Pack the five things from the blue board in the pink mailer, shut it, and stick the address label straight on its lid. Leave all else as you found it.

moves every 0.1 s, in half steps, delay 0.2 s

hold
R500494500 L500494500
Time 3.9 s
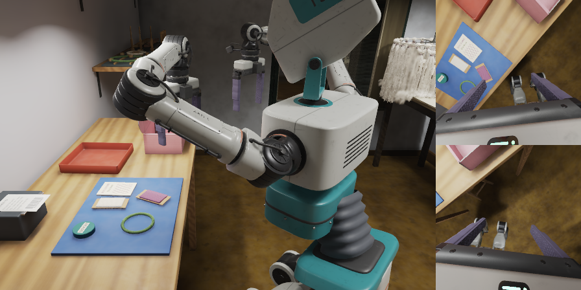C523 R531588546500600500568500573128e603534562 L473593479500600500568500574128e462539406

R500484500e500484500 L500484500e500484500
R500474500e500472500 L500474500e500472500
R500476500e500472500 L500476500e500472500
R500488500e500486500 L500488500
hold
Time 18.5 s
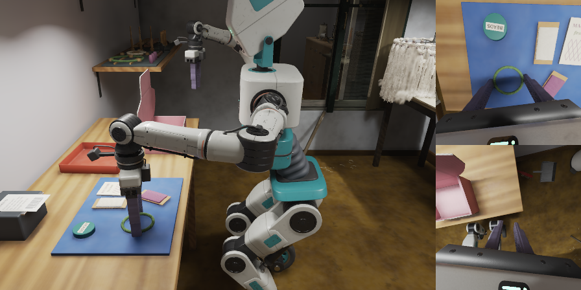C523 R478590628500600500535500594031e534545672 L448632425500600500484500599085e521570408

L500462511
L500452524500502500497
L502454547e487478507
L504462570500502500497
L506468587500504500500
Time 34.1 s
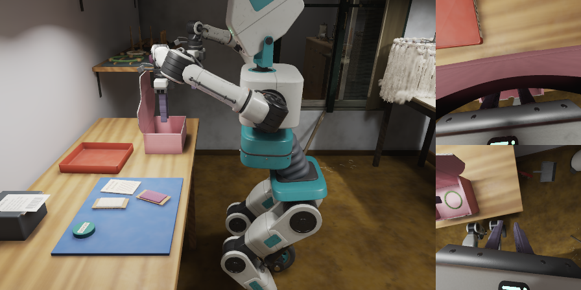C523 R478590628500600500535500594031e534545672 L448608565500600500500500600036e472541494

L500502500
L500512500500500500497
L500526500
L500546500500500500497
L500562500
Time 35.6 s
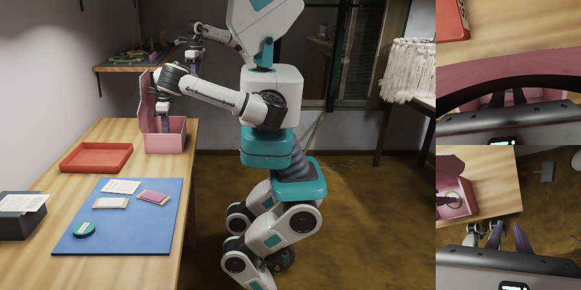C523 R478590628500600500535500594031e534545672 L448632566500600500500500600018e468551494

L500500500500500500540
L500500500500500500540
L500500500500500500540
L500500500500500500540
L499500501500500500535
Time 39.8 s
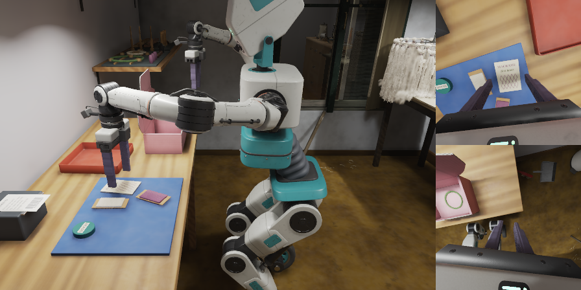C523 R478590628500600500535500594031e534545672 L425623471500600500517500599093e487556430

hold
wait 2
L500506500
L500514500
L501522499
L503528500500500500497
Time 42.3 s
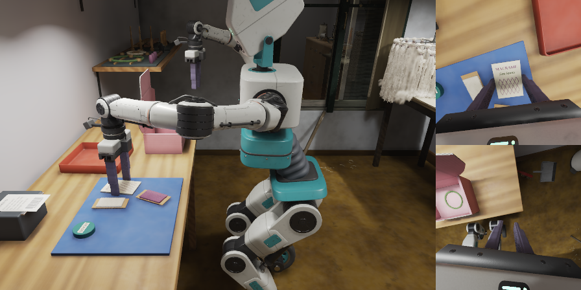C523 R478590628500600500535500594031e534545672 L425631472500600500517500599074e487560429

L518446519500498500500
L534446534500496500500e507474502
L550450549500494500500e508470503
L563454559499492499500
L568458565499492499500
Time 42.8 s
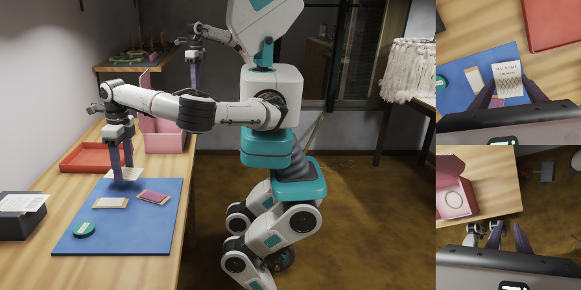C523 R478590628500600500535500594031e534545672 L430619477500600500514500599074e489554430

L569460570501492499500
L563464572501492499500
L549472580501494499500e483468535
L532482588501496499500e471468551
L513492597501496499500e462472568
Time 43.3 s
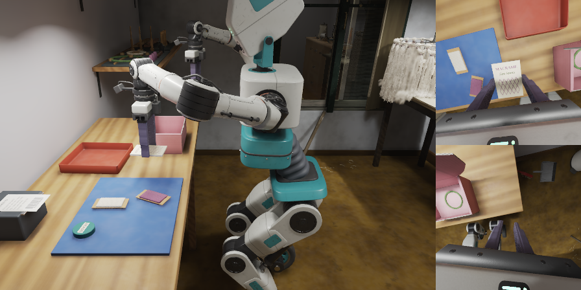C523 R478590628500600500535500594031e534545672 L448608496499600500507501600074e488546434

L501500605e455478582
L497504606500498500500e458482587
L495504607500498500500e462486592
L494502606501498499500e468490592
L494502606503498500500
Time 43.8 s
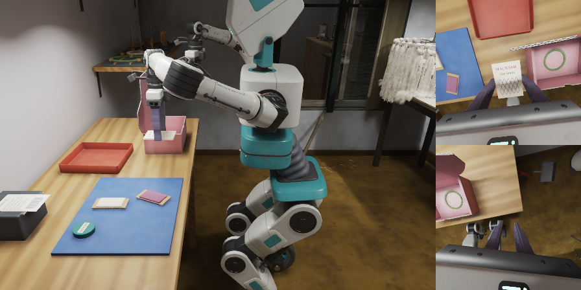C523 R478590628500600500535500594031e534545672 L450607524500600499504501600074e476540457

L494504606501498501500
L494504603501498501500
L496502599501498501500
L496502588501498501500
L496502564501498501500e504502561
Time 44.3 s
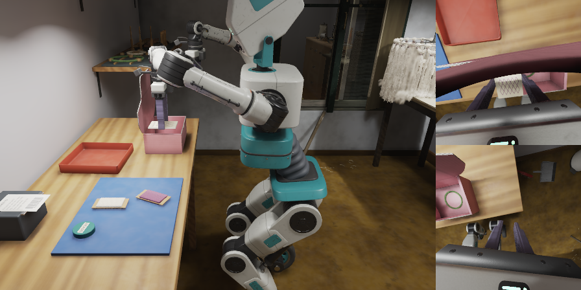C523 R478590628500600500535500594031e534545672 L449608553500600499501501600074e471540485

L495500539
L496500517
hold
hold
hold
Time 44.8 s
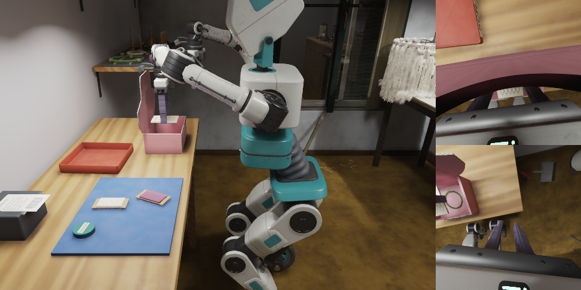C523 R478590628500600500535500594031e534545672 L448608566500600499500501600074e472541495

L499510499
L500524500
L500544500
L500560500
L501568499
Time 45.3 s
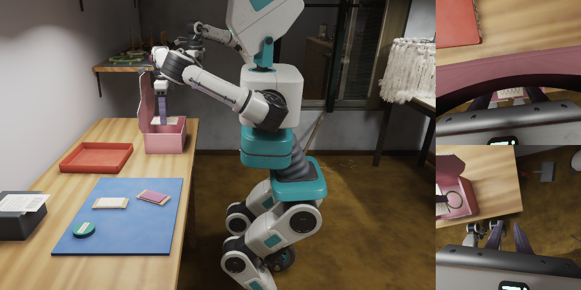C523 R478590628500600500535500594031e534545672 L448612566500600500500500600074e471543494

L501568499
L500556500
L500540500
L500524500
L500514500500500500509
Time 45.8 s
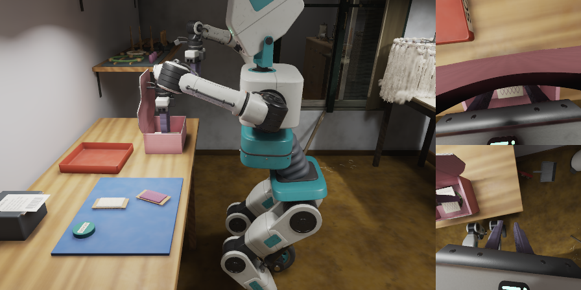C523 R478590628500600500535500594031e534545672 L448630565500600500500500600074e468551494

L500506500
hold
hold
hold
hold
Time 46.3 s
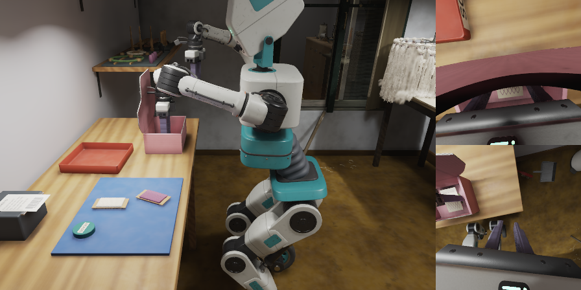C523 R478590628500600500535500594031e534545672 L448632565500600500500500600083e467552494

L500486500e504486499
L500468500
L500444500
L499426499
L502416493
L501420483500500500497
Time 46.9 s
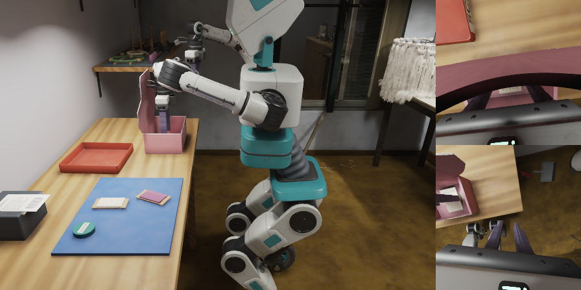C523 R478590628500600500535500594031e534545672 L448618565500600500500500600083e469546494

L502440460
L503464435e508476438
L504484412e508484417
L504496401e510494404
L505500395499500499497e513500401
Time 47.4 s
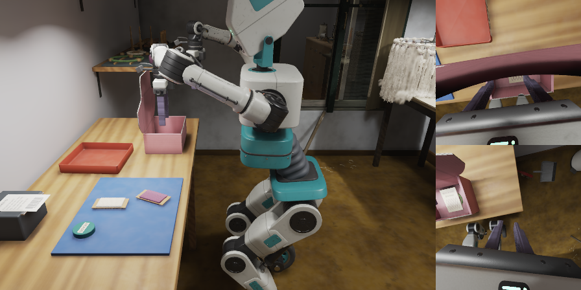C523 R478590628500600500535500594031e534545672 L449606552499600500500500600080e472539480

L505500395e520504403
L506500397e525506406
L506500397499500499497e531510409
L505500395e536514412
L503502397e540518417
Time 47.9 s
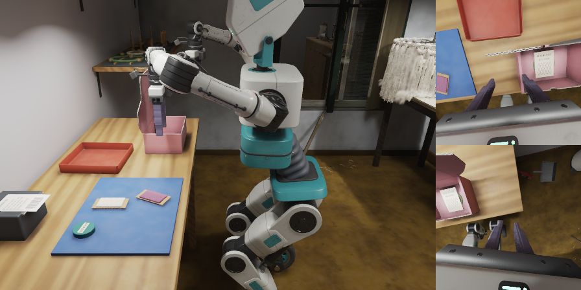C523 R478590628500600500535500594031e534545672 L451606520500600500501500600074e478540453

L499502398
L494506399499500499497
L482514403
L470520408499500501497
L459526410e527524464
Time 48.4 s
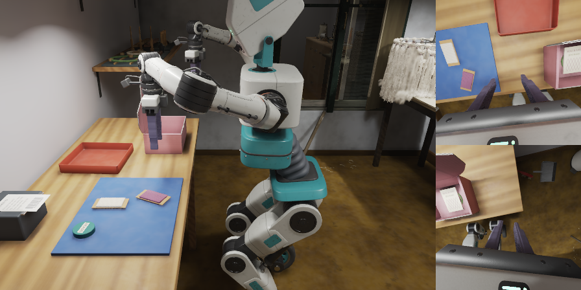C523 R478590628500600500535500594031e534545672 L448608492500600501501499600068e489548432

L453528413
L451530414
L453530413499500499497
L450530413
L451530414
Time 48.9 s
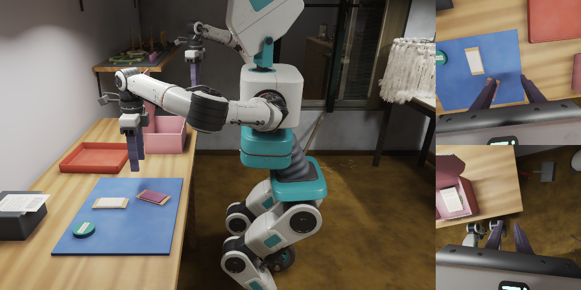C523 R478590628500600500535500594031e534545672 L437616470501600501501499600065e495555424

L454528420e503510494
L457524426e497506500
L468518445e496508501
L480514467e499504501
L491506484
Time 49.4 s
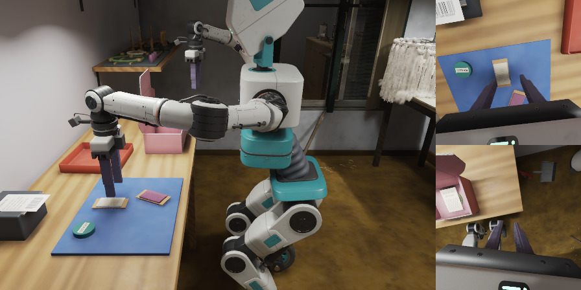C523 R478590628500600500535500594031e534545672 L425623450501600501501499600065e495559423

hold
hold
hold
hold
L500506500
L499512499
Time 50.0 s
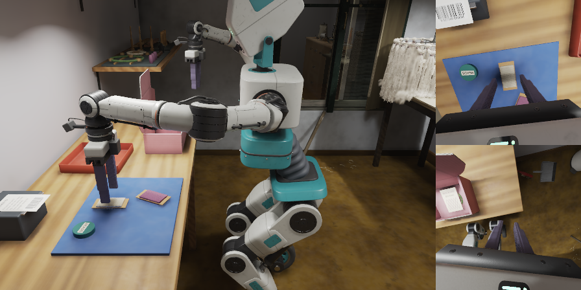C523 R478590628500600500535500594031e534545672 L424624448500600500501500600065e495559423

L499522499
L499528501500500500497
L501530501
L500526500
L500518500
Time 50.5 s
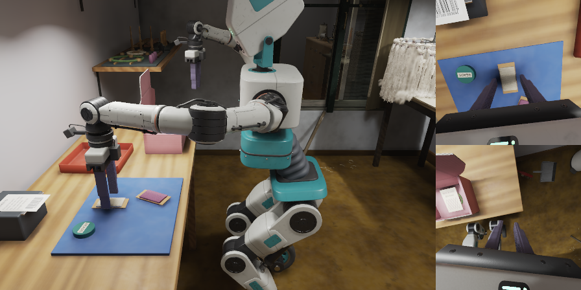C523 R478590628500600500535500594031e534545672 L424629448500600500501500600065e494561423

L500510500500500500497
hold
L500500500500498500497
hold
L500500500500500500497
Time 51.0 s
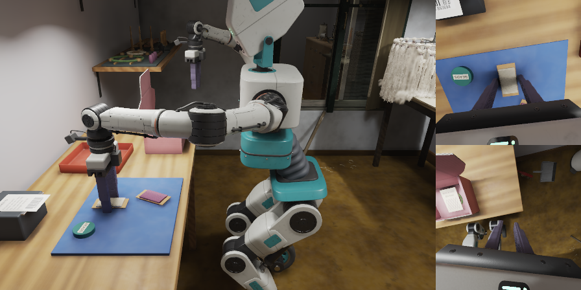C523 R478590628500600500535500594031e534545672 L424632448500600500500500600056e494562423

hold
L500500500500500500497
hold
L500500500500500500497
hold
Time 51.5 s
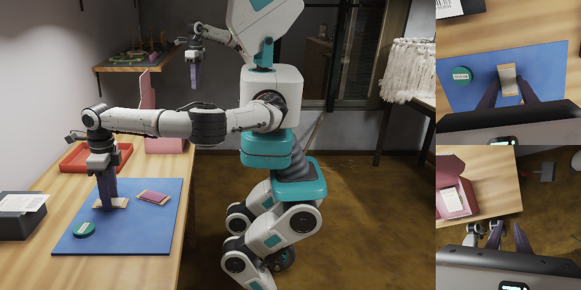C523 R478590628500600500535500594031e534545672 L424632448500600500500500600050e494562423

L500498500500500500497
L499490501
L500478503500500500497
L504462510
L509452519
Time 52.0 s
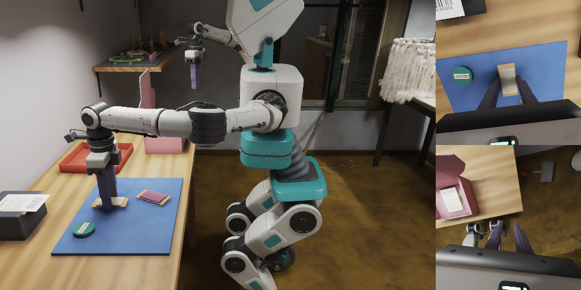C523 R478590628500600500535500594031e534545672 L424630448500600500500500600045e494561423

L520452539500500500497
L530458557
L541464571
L547470581e500480506
L549474586e495478510
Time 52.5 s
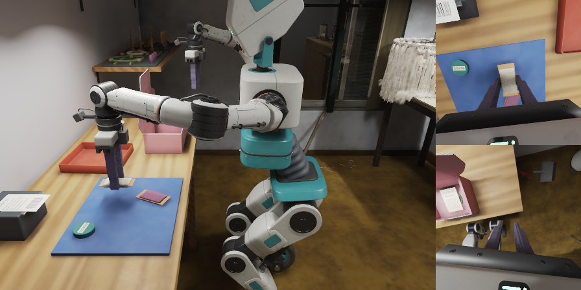C523 R478590628500600500535500594031e534545672 L430618460500600500500500600044e495557423

L549474588501502499497e492474515
L549474588
L549472586
L547474587
L541478590
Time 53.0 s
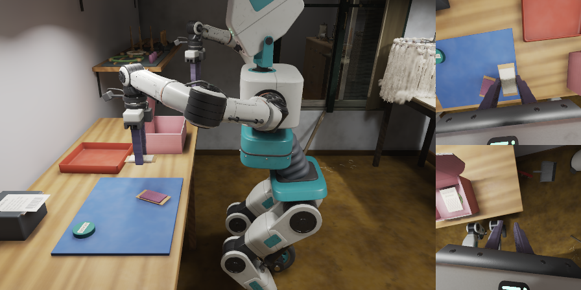C523 R478590628500600500535500594031e534545672 L444610484500600500501500600043e492550428

L530484592
L517490596e463468561
L507498599
L498500602
L496504602
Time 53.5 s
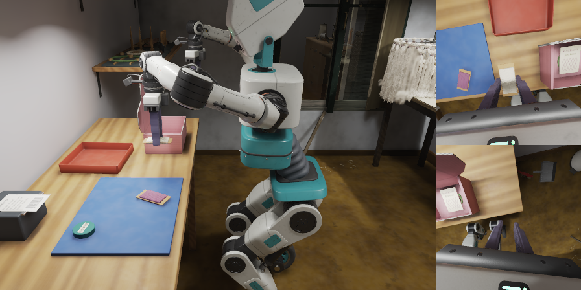C523 R478590628500600500535500594031e534545672 L451607510500600499501501600043e483542443

L495504605501500501500e465484586
L494504603e472486591
L494502603e476492592
L496502602e480498594
L496502602e486502594
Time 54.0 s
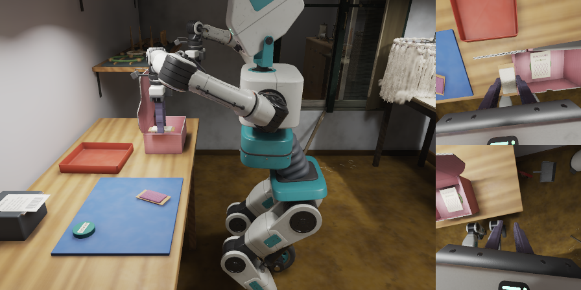C523 R478590628500600500535500594031e534545672 L449607542500600499501501600043e473539468

L496504596e492506592
L496502588
L497502565
L497502541
L498500518
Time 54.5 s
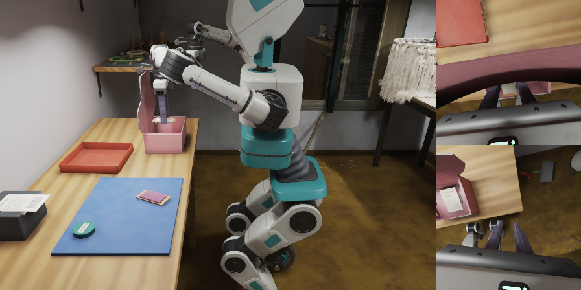C523 R478590628500600500535500594031e534545672 L449608563500600499501501600043e471541492

hold
hold
hold
hold
L499510501
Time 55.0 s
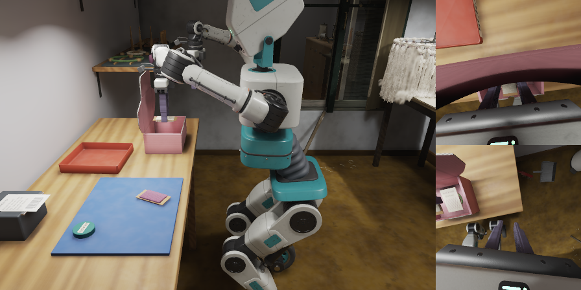C523 R478590628500600500535500594031e534545672 L449608565500600500501500600043e472541494

L499524501
L500542500
L501556499
L500564500
L500564500
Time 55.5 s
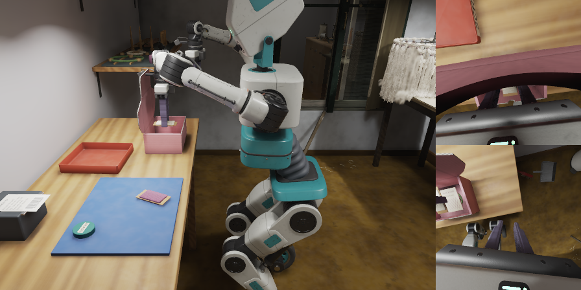C523 R478590628500600500535500594031e534545672 L448617566500600500501500600043e470545494

L500552500
L500536500e497510503
L500522500
L501510501500500500514
L500506500
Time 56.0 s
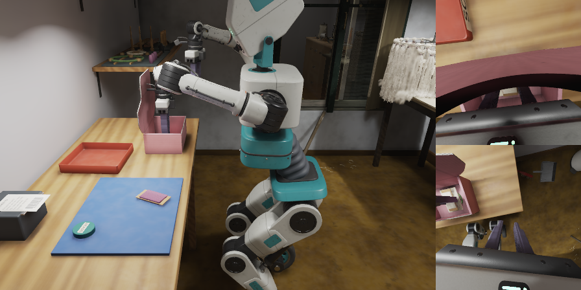C523 R478590628500600500535500594031e534545672 L448629566500600500501500600043e468550494

hold
hold
hold
hold
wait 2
L500484500
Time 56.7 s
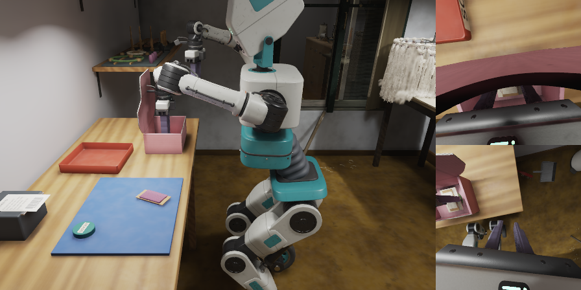C523 R478590628500600500535500594031e534545672 L448630566500600500501500600057e468550494

L500464500
L500438500
L500420497
L501418486
L503430470500502500500
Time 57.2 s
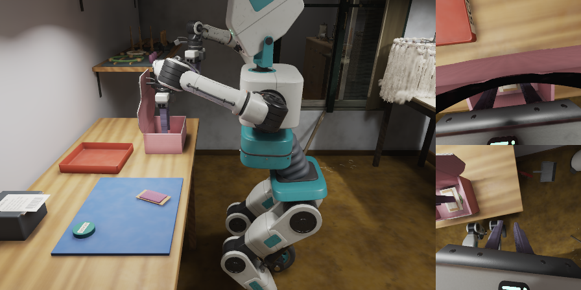C523 R478590628500600500535500594031e534545672 L448617565500600500501500600057e470545494

L502454443500504500500
L502476417500506500500e506480418
L503490400500506500500e510486404
L506498394499506499503e513498399
L506502391499506499500e517506400
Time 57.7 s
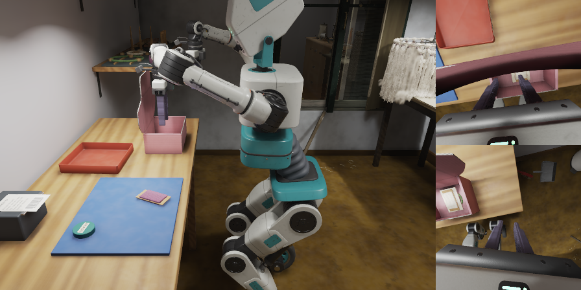C523 R478590628500600500535500594031e534545672 L449606548499600500505500600057e472539476

L505502390499508499500e524510402
L505500390499508499500e530514405
L506498391499506499504e535516408
L505500393499506499500e541518414
L505504393499508499500e545524418
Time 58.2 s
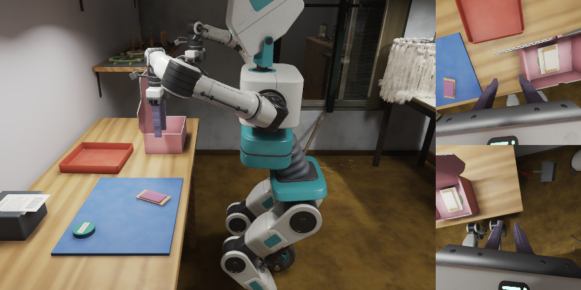C523 R478590628500600500535500594031e534545672 L451606517500600501511499599061e480542448

L505510393497510500500e549528423
L505518395497514500500e550534427
L504528398499516499500e551544431
L504538398499518499503e554542440
L504542398497520500500
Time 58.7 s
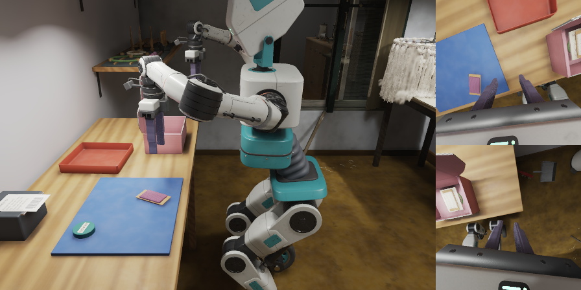C523 R478590628500600500535500594031e534545672 L452611485500600501524499597061e494551426

L503540400499520501500
L504538404500520500500
L504536412499518499500
L501526434497514500500
L500516459499510501500
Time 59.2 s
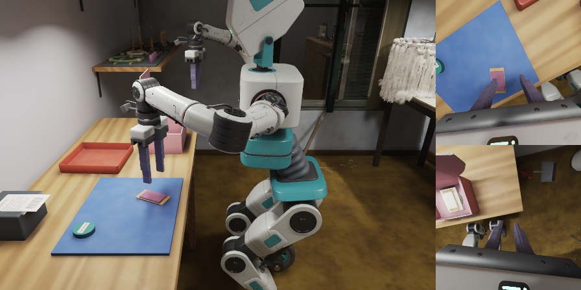C523 R478590628500600500535500594031e534545672 L453621462500600501540499592064e510564413

L501508480
hold
hold
hold
hold
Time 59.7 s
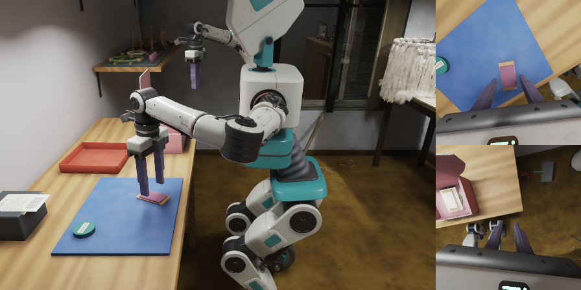C523 R478590628500600500535500594031e534545672 L453623456500600500544500590064e513566411

L499506501
L499512501
L500522500
L500528500500500500497
L501528499
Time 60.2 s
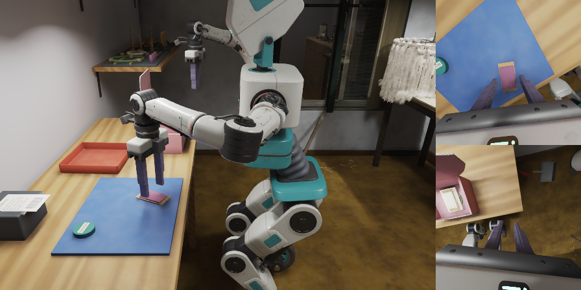C523 R478590628500600500535500594031e534545672 L453626456500600500544500590064e513567411

L500526500
L500518500500500500497
L500510500
L500504500500500500497
hold
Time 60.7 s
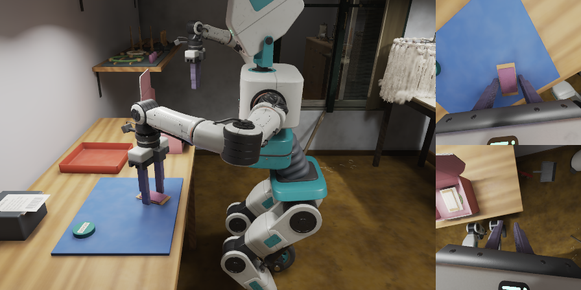C523 R478590628500600500535500594031e534545672 L453632456500600500544500590055e513568411

L500500500500500500497
hold
L500500500500500500497
hold
L500500500500500500497
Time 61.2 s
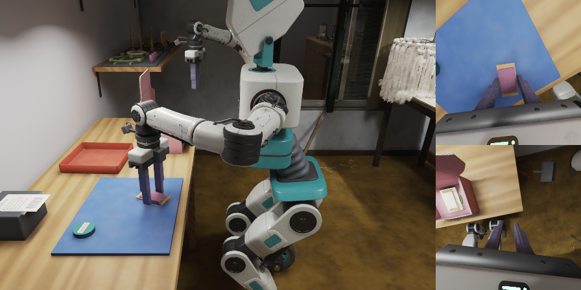C523 R478590628500600500535500594031e534545672 L453632456500600500544500590049e513568411

hold
L500500500500500500497
L500496500
L500486500500500500497
L498472504
L498456515500498500500
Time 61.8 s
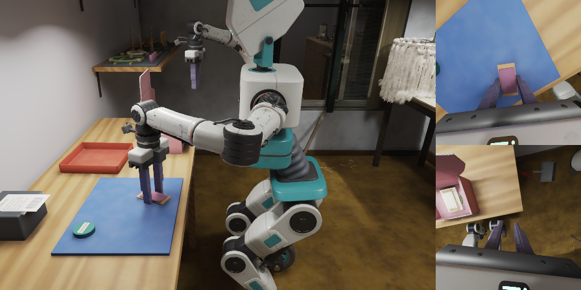C523 R478590628500600500535500594031e534545672 L453631456500600500544500590045e513568411

L499446531500494500497e481470512
L499448555500488500500e467464520
L497452576500484500500e452460530
L495458592500482500500
L496460599500480500500
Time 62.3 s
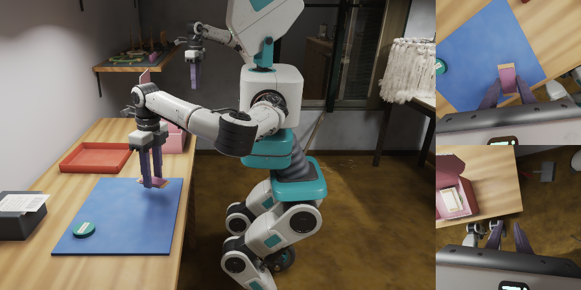C523 R478590628500600500535500594031e534545672 L453619465500600500538500592043e506560415

L497462603501478499500
L497466603501478499500
L495472605500482500500e445454570
L495480605501486501500e450458573
L495490607503488500500e453468576
